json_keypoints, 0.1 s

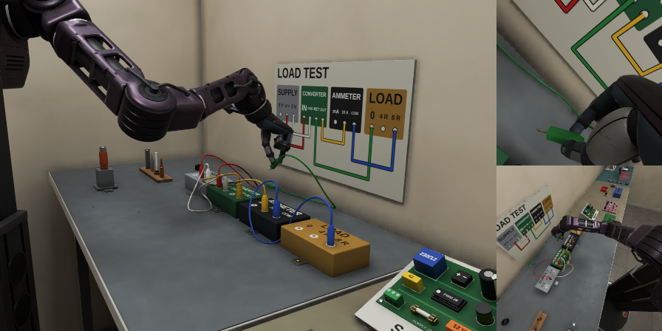R 170 -622 139, -9 -6 -99, 51 -86 0, 1, tips 13 30 104, 13 49 104, 6 38 53, -9 36 47, -18 35 43. Base. Camera -805 -536 337, 98 -2 -21, -2 -100 0
{"arm": {"points": [181.7, -615.3, 258.3, 165.1, -613.3, 139.0, 175.6, -631.1, 139.1], "thumb": [13.2, 30.2, 103.5], "index": [13.3, 49.2, 104.4], "middle": [5.6, 37.9, 52.7], "ring": [-8.6, 35.9, 46.8], "little": [-18.4, 34.7, 43.1]}, "base": [0.0, 0.0, 0.000]}

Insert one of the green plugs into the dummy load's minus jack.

{"arm": {"points": [142.7, -608.8, 269.2, 109.1, -617.2, 153.9, 119.3, -634.4, 153.9], "thumb": [15.7, 49.8, 95.0], "index": [17.6, 28.9, 94.6], "ring": [-9.0, 35.5, 47.2], "little": [-18.1, 34.7, 43.1]}, "base": [0.1, 0.0, 0.000]}
